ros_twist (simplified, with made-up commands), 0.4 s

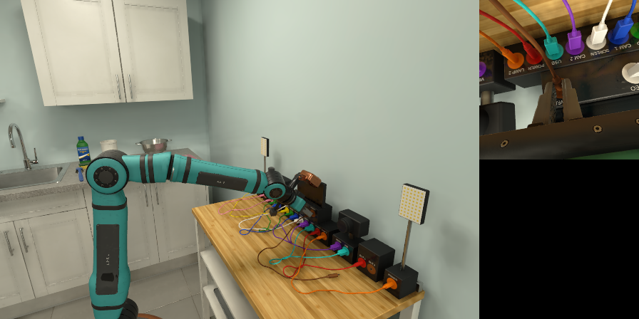R 765 -312 974, 72 -17 -68, 24 97 0, 11. Camera -49 -911 1482, 60 76 -27, 78 -62 -3

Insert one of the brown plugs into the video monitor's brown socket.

twist: {linear: {x: 0.028, y: -0.008, z: 0.002}, angular: {x: -0.01, y: 0.00, z: 0.00}}
gripper: {position: 0.000}
